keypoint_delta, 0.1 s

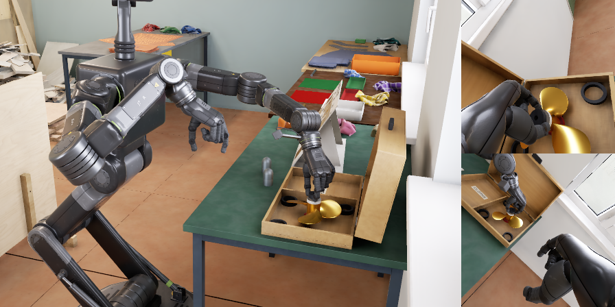R -48 474 1275, 0 100 0, 99 0 -11, 41, tips 15 8 124, 15 85 126, 6 43 74, -10 40 66, -21 39 60. L 255 661 1386, -1 100 0, -34 -1 94, 15, tips 17 -25 124, 16 -65 125, 6 -45 62, -10 -43 56, -22 -42 51. Base. Camera 1556, 1 36 93, 100 -2 0

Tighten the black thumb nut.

R501500500495500500504500499t499499500i500500500m500500500r500500500l500500500 L500500500505501487495501514t494490497i501510497m500501501r500500500l501500500 B500500500
